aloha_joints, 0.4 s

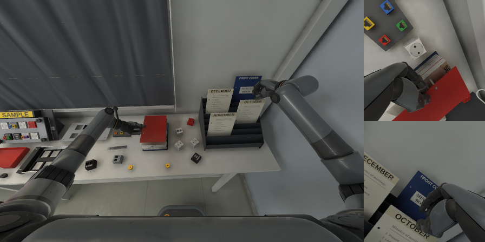R joints 15 59 -8 103 45 -53 21, 653 -407 302, 27 2 -96, 96 4 27, 15, tips 17 31 123, 25 63 124, 6 62 124, -14 63 121. L joints 24 40 -19 67 94 -74 87, 594 244 99, 9 -99 -9, -11 -10 99, 0, tips 17 -40 123, 24 -53 125, 6 -51 124, -13 -49 121. Torso joints 722. Base. Head 0 50. Camera 127 0 722, 64 0 -77, 0 -100 0
[0.413, 0.705, -0.328, 1.175, 1.636, -1.286, 1.511, 0.00, 0.017, -0.040, 0.123, 0.024, -0.053, 0.125, 0.006, -0.051, 0.124, -0.013, -0.049, 0.121, 0.262, 1.023, -0.139, 1.790, 0.785, -0.927, 0.374, 0.15, 0.017, 0.031, 0.123, 0.025, 0.063, 0.124, 0.006, 0.062, 0.124, -0.014, 0.063, 0.121, 0.722, 0.000, 0.000, 0.000, -0.002, 0.880]

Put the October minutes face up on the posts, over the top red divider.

[0.401, 0.735, -0.376, 1.265, 1.541, -1.245, 1.602, 0.00, 0.022, -0.070, 0.107, 0.022, -0.033, 0.115, 0.006, -0.045, 0.120, -0.013, -0.044, 0.118, 0.262, 1.010, -0.152, 1.774, 0.771, -0.910, 0.371, 0.15, 0.017, 0.032, 0.123, 0.025, 0.062, 0.124, 0.006, 0.062, 0.124, -0.014, 0.062, 0.120, 0.722, 0.000, 0.000, 0.000, -0.002, 0.880]
